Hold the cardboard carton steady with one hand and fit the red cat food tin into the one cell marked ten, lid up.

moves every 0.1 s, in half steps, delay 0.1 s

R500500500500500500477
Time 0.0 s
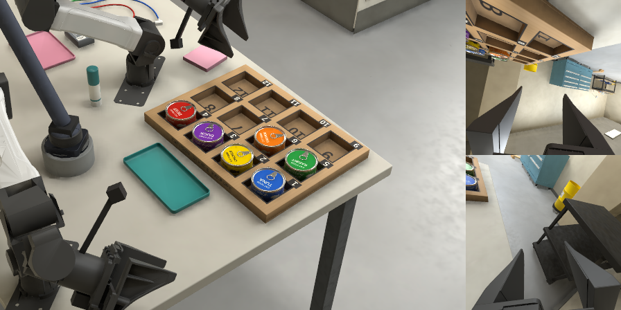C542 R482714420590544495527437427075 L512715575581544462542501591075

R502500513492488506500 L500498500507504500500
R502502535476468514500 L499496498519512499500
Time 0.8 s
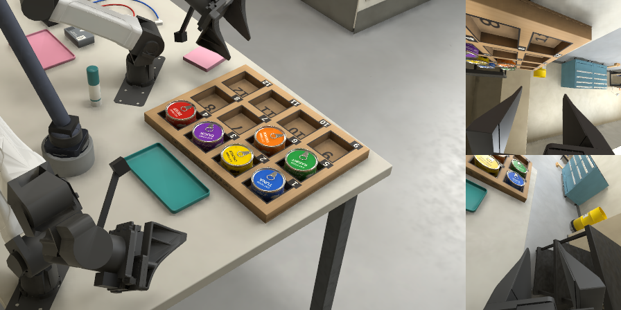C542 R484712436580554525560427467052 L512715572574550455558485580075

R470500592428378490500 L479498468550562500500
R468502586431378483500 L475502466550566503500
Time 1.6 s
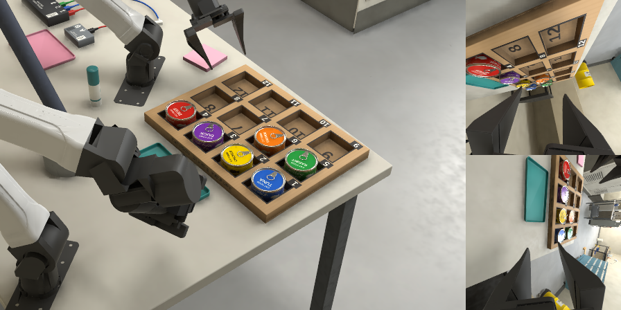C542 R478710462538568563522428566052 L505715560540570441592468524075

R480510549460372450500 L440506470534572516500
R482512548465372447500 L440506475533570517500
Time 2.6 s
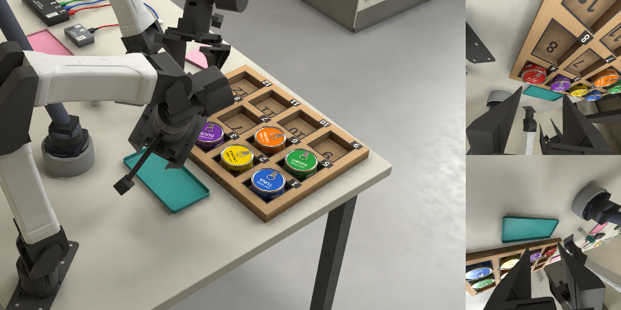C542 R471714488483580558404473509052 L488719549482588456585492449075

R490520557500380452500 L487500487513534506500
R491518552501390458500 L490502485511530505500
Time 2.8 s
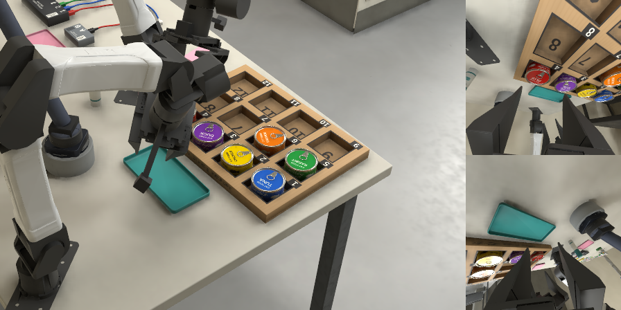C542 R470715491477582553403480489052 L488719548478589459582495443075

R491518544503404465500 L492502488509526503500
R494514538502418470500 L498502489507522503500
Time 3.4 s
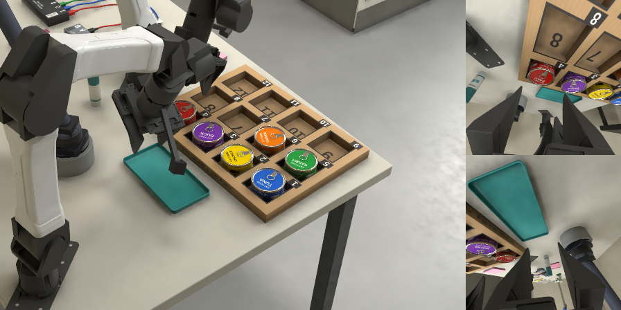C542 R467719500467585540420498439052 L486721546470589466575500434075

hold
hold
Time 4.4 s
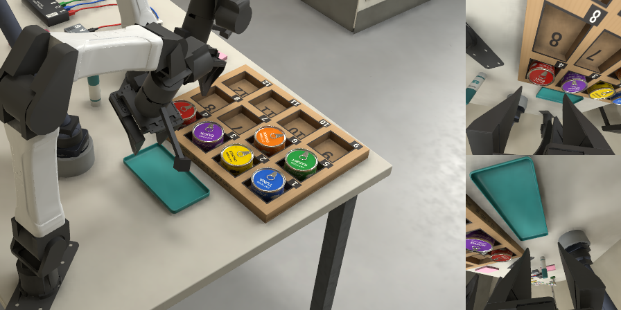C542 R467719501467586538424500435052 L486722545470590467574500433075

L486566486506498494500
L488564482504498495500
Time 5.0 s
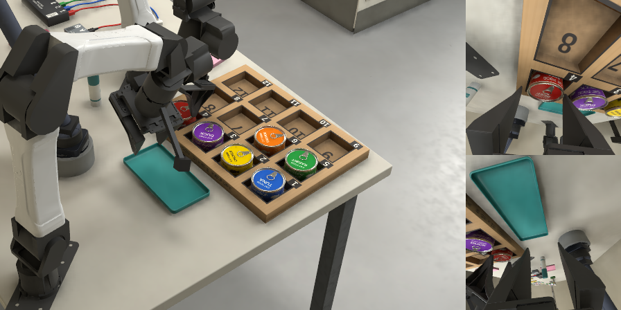C542 R467719501467586538424500434052 L481734543470591471573502432075

hold
L502512499502498499460
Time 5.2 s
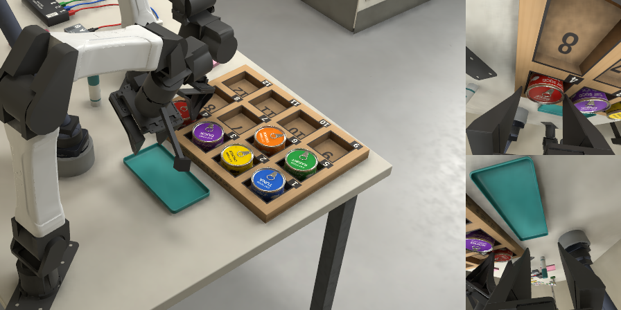C542 R467719501467586538424500434052 L481735542470591470573502432075

L501510502503498501460
L499510503504498499460
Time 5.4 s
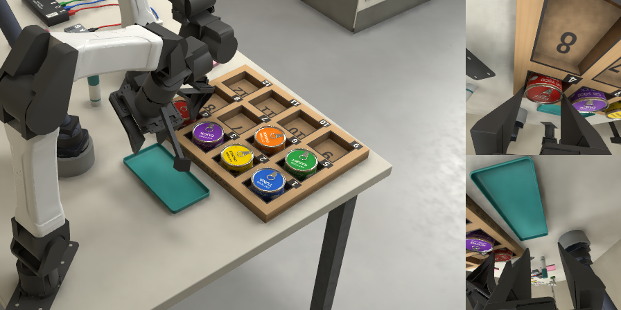C542 R467719501467586538424500434052 L481735542471591470573501432065

L498510504504498499490
L498510504504498499490
L498510504504498499490
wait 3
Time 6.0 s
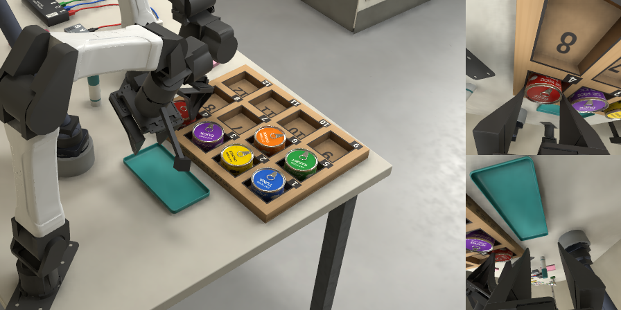C542 R467719501467586538424500434052 L481735542471591470574501432065

hold
L494482509506500501500
L492450510
L504418507503500501500
L521390498499496498500
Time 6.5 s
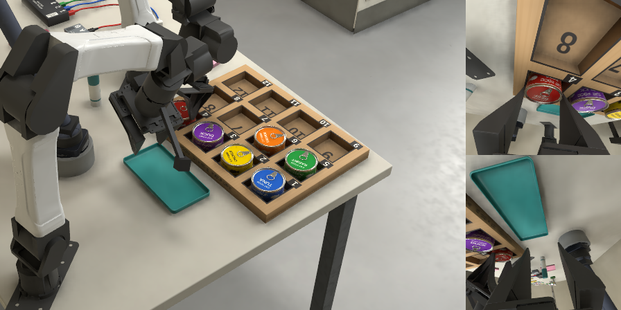C542 R467719501467586538424500434052 L481734542470591470574502432065

L536394493498484501500
L551418490500470507500
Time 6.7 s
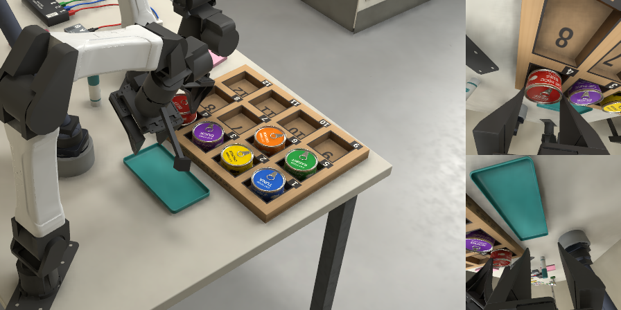C542 R467719501467586538424500434052 L482728542471591470574502433065

L572450493502458511500
L591478492504448517500
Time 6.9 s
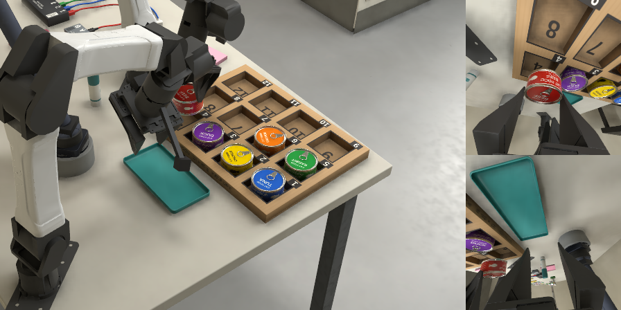C542 R467719501467586539424500434052 L487719540475591466578498437065

L605492488503442515500
R506500508 L612494488502440513500
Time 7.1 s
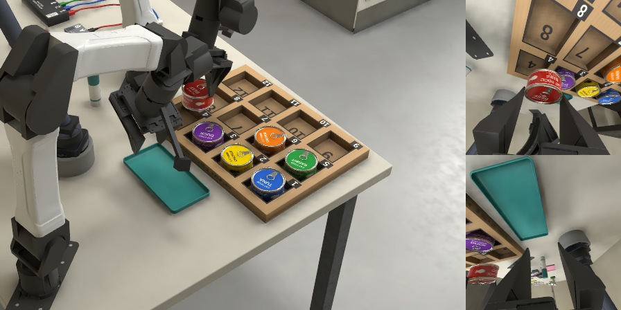C542 R467719501467586539424500434052 L492718540475591466583502444065

R514502536503500498500 L617494487504438509500
R525506570508502497500 L623492490506438508500
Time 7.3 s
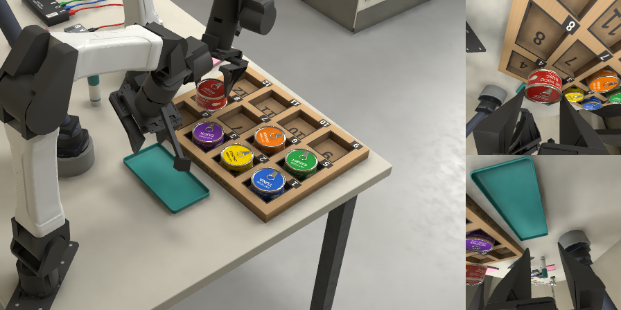C542 R467719501467586539424500434052 L499719540476591465589506455065

R535514607511500498500 L628494490506436508500
R541520638512500497500 L629496491507436507500
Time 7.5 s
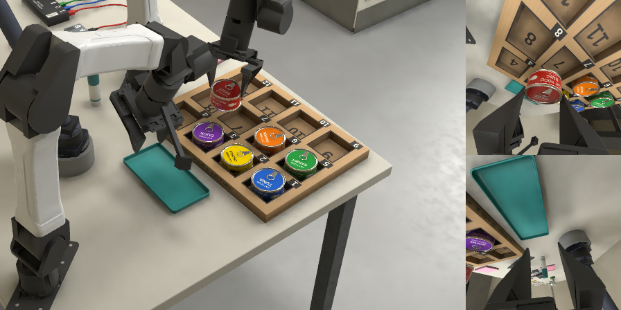C542 R467719502467586538425500434052 L507719540479591464594509467065

R547526661515498497500 L622496496509436511500
R544530668517498496500 L614496499511436512500
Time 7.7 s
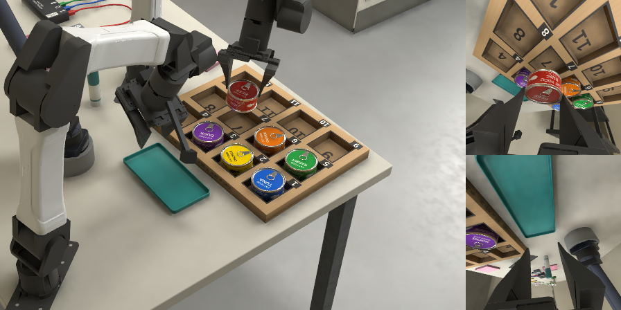C542 R470721509467586539425501434052 L516718539482591462597512480065

R535544654514500493500 L611496501511438512500
R523560632 L605498502509442511500
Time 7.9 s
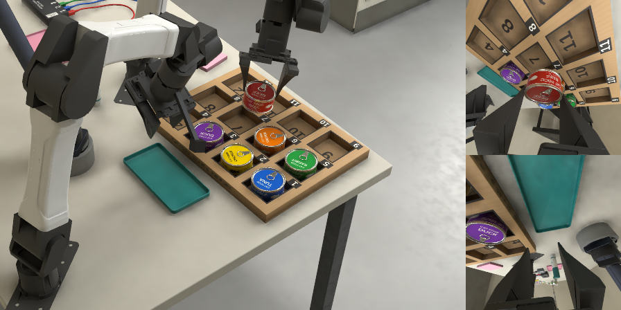C542 R473723520467585541426504433052 L524718538485591461599513493065

R498580590503502498500 L595504502506450506500
R480592554497502502500 L581512499504458502500
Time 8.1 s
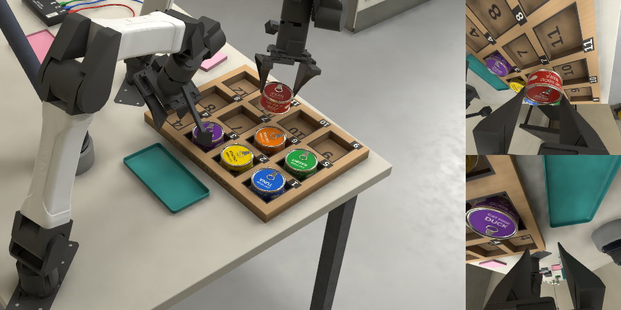C542 R475726530468585543427507432052 L533718538489591461599515506065

R475586531492502503500 L558532500502472503500
R476572518 L538552503503484505500
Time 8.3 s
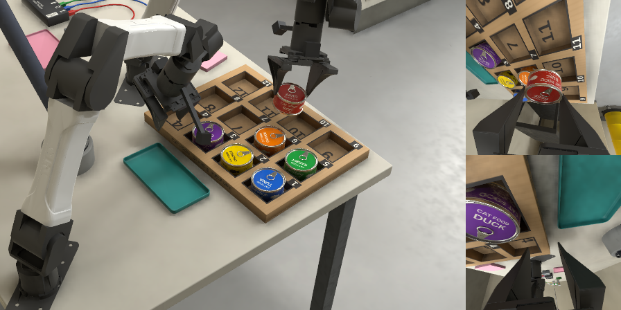C542 R474732535467584543427506432052 L539718538492592461598515515065

R483558507 L528558506
R489544502 L519554507502494503500
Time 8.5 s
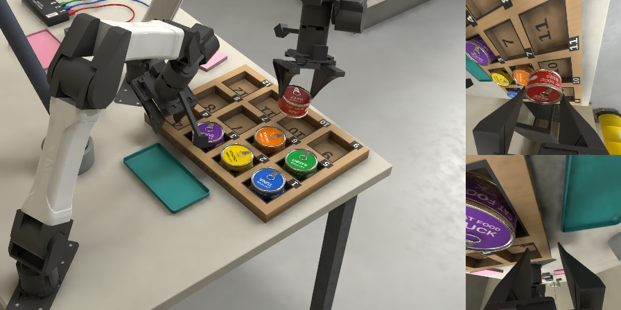C542 R472735537467584542427506431052 L541720537492592461597517520065

hold
L507530507
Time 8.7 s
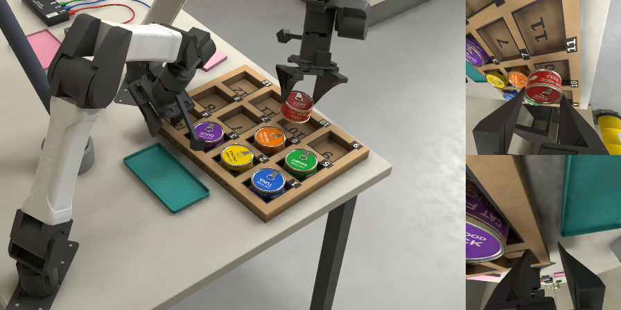C542 R471738537466585541427505431052 L542724537492592461596517520065

hold
R500526500496502501465
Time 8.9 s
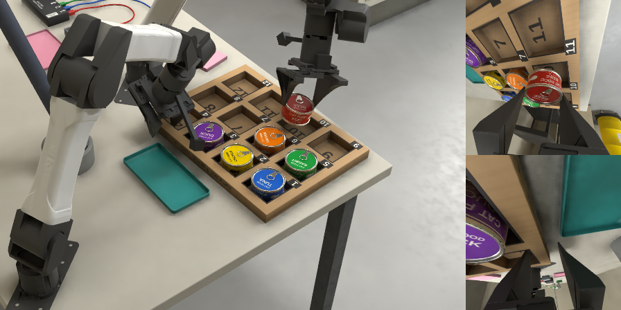C542 R471738537466585542427505432052 L542725537492592461596517520065

L504520507502496503500
R497528495
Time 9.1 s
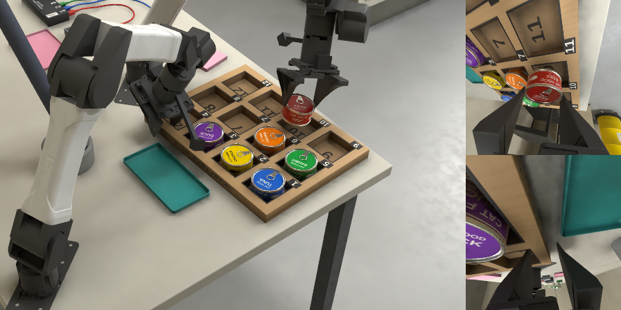C542 R471738538467584542427505432037 L543725537492592461596517520065

R496528493
hold
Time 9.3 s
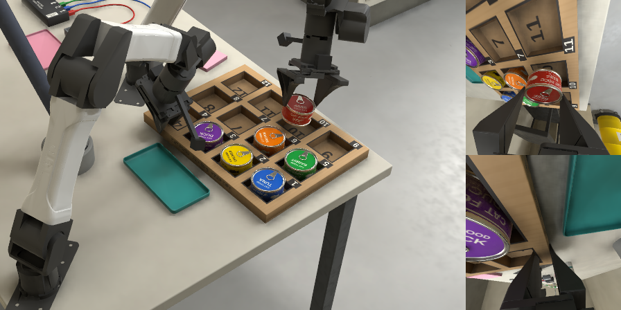C542 R471738538467584543427506432021 L543725537493592461596517520065

R496528493494502502494 L503518508
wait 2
L504526502499494503500
L504536499498490504500
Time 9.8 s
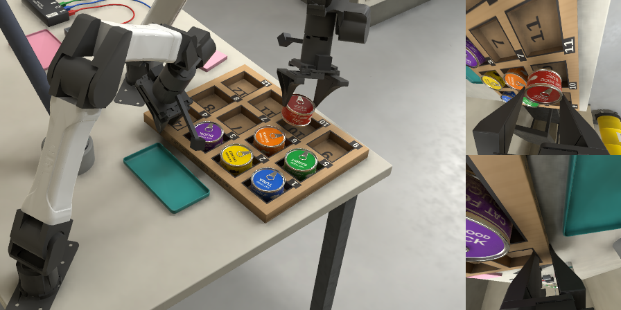C542 R471738538467584543427506432021 L543725537492592461596517520065

L502546499497490507500
L498548501498490508500
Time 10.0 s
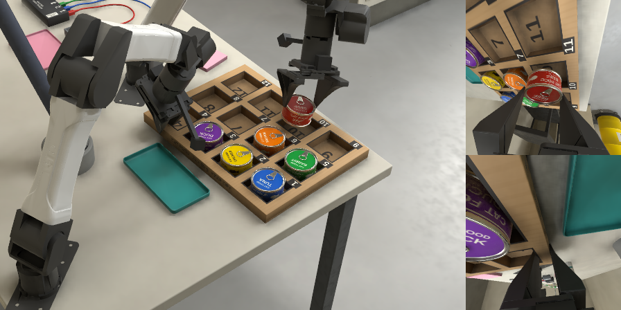C542 R471738538467584543427506432021 L543726537493592461596517521065

L511538502497494507500
L523524502498496504500
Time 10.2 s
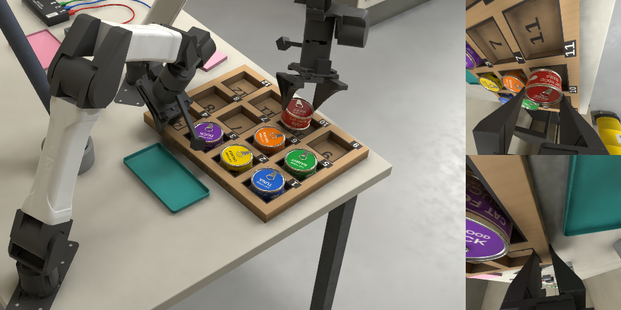C542 R471738538467584543427506432021 L542728537492592461596518522065

L537516502497498502500
L550510500496498498500
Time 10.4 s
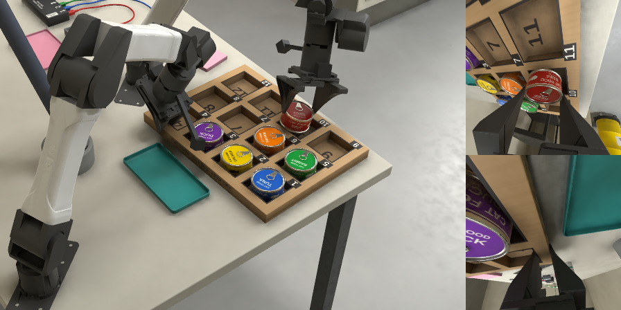C542 R471738538467584543427506432021 L543730537491592461596519523065

L565514500498498489500
L568514501498498482500
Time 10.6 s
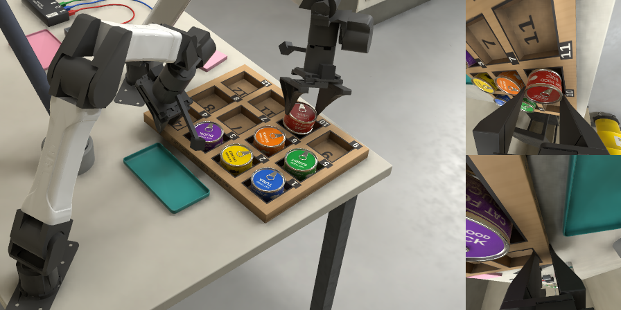C542 R471738538467584543427506432021 L546731537492591460596518523065

L554508502499498474500
L542504498498496468500
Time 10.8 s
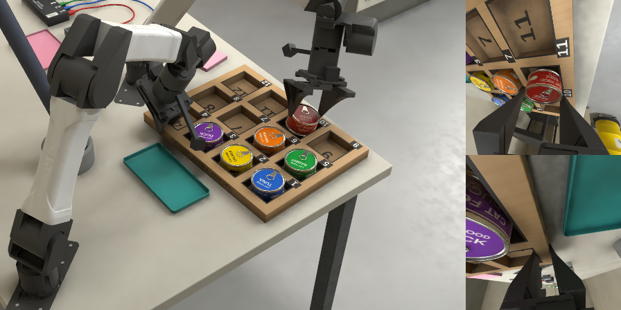C542 R471738538467584543427506432021 L546731537490591460595520523065

L534504497497496463500
L528502496497496456500
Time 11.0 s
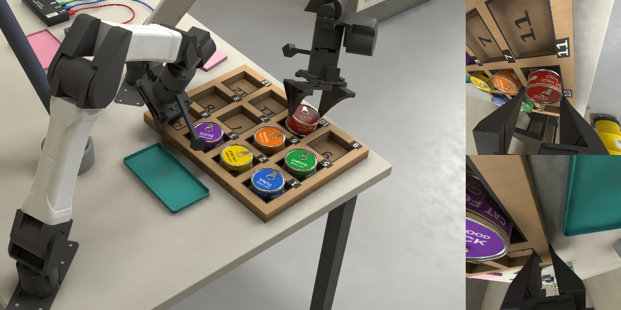C542 R471738538467584543427506432021 L546732537491591460595520524065

L524494493497496456500
L519496497500496460500
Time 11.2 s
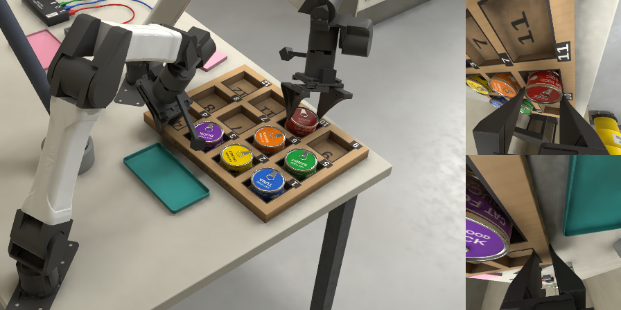C542 R471738538467584543427506432021 L546733537495591459596516523065

L511500498
L502502499
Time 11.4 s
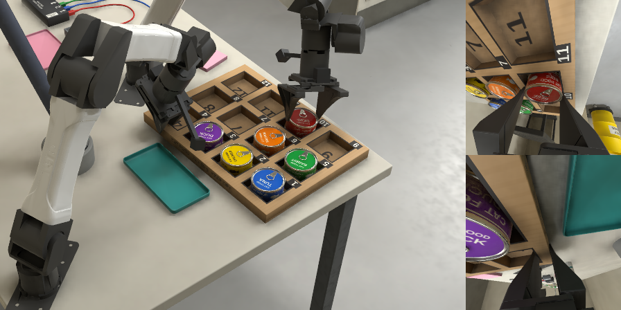C542 R471738538467584543427506432021 L545734537502591458597509523065

L499502498501498480500
hold
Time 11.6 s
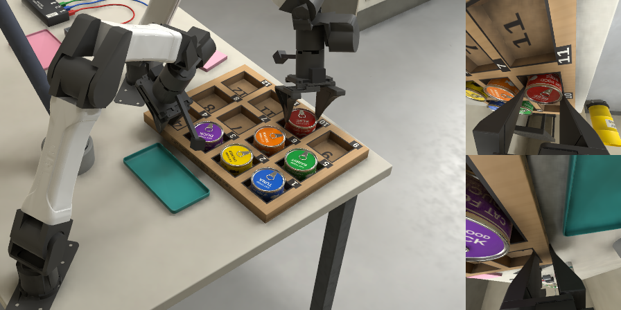C542 R471738538467584543427506432021 L545734537506591458597504524065

hold
hold
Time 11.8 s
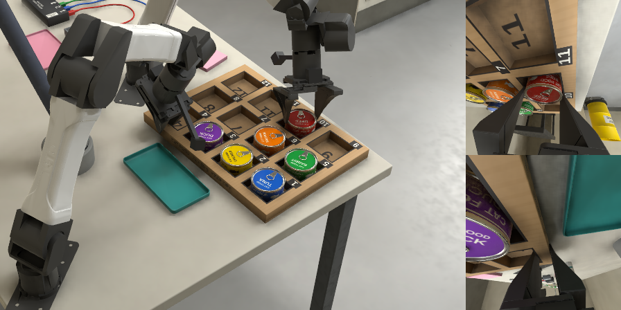C542 R471738538467584543427506432021 L545735536510590458597500523065

L503498501501498494510
hold
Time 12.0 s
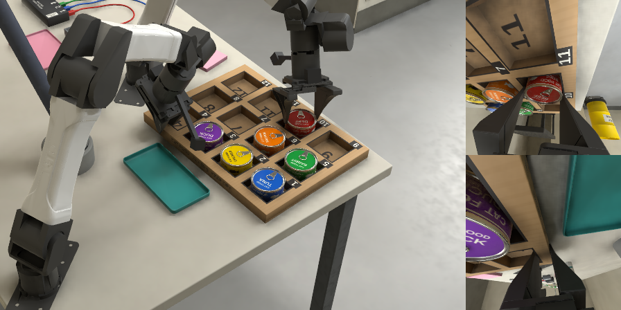C542 R471738538467584543427506432021 L545735536510590458597500524065

hold
L502496499
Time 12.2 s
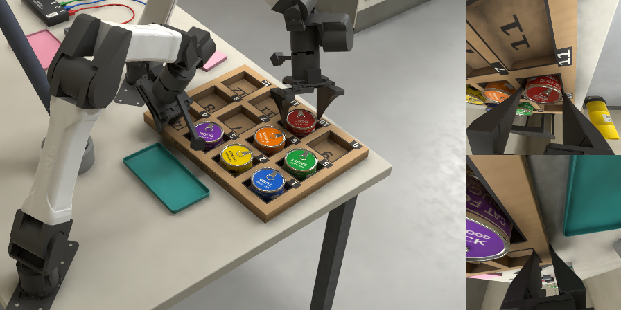C542 R471738538467584543427506432021 L545735537510590458597500524075

R496528493494502502530 L500492500501498497500
L494472506502500499500
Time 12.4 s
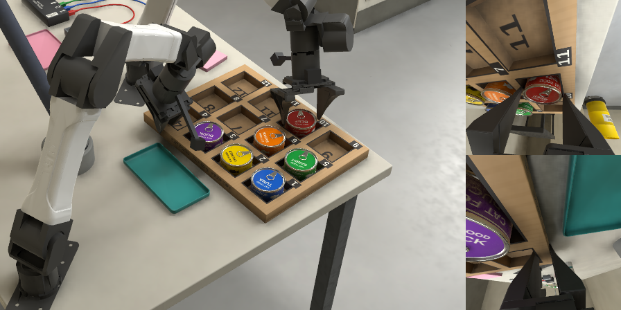C542 R471738538467584543427506432026 L545735537511590458597499524075

L487446513502502503500
L483420518501504504500
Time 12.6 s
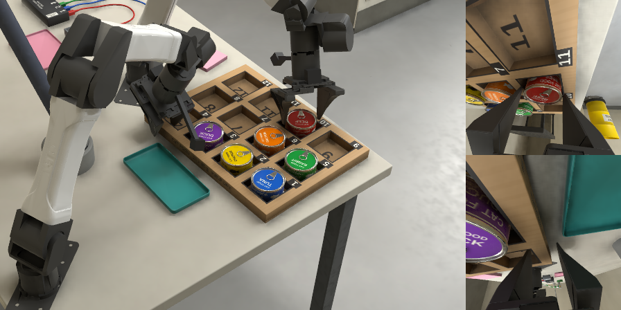C542 R471738538467584542427505432051 L545735537510590458597500524075

L484392520498506504500
L488372525496506498500
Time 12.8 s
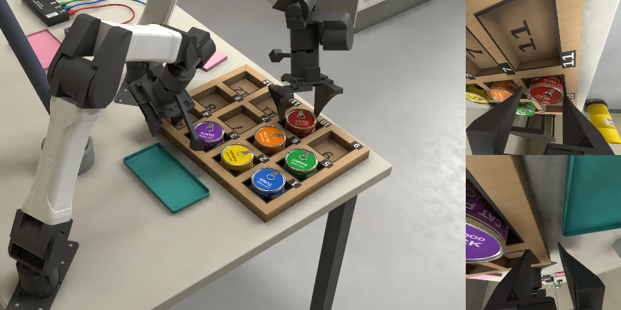C542 R471738538467584542427505432051 L543733538508591460597502524075

R498520494 L484366537495504496500
R502484489497500499500 L481374547
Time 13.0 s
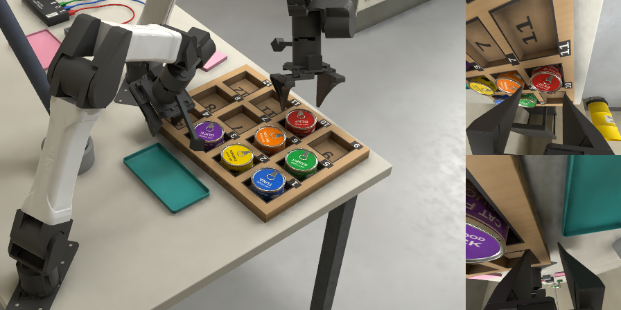C542 R471738538467584542427505432051 L544725539508591459597501523075

R508444483499498498500 L479386548496502498500
R512412478502498499500 L482402541496502498500
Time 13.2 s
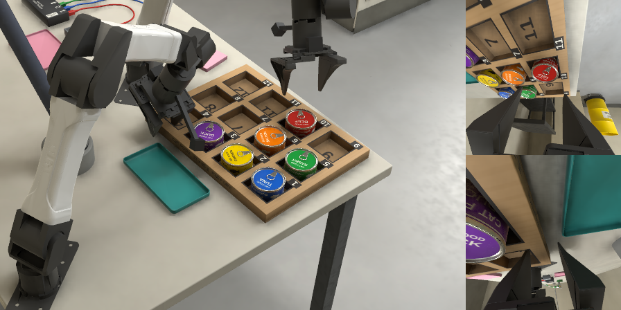C542 R471738537467584542427505432051 L544715542510590458597500523075

R514380474502496499500 L485416532496502498500
R524360475508496497500 L487434523
